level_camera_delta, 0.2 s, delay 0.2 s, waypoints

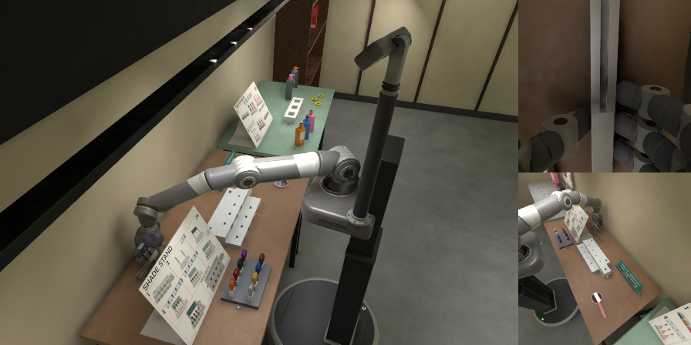R -418 1225 1087, -8 100 2, -93 -8 35, 17, tips 0 -24 176, 30 17 178, 0 17 178, -30 18 178. Base. Camera 2100, 2 58 81, 100 -3 0

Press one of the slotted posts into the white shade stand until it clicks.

R499493500500500500483t500526487i500482494m500482494r500482493 B500500500
